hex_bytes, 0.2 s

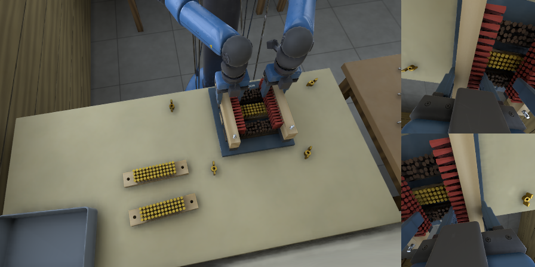R 85 689 420, 0 100 0, -99 0 -16, 57. L 239 689 446, 0 100 0, -99 0 -16, 57. Base. Camera 789, -1 92 39, 100 1 0

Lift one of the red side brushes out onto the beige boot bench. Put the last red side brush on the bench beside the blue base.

8017FF76A8008008007DC80180076A8008008007C8800800800
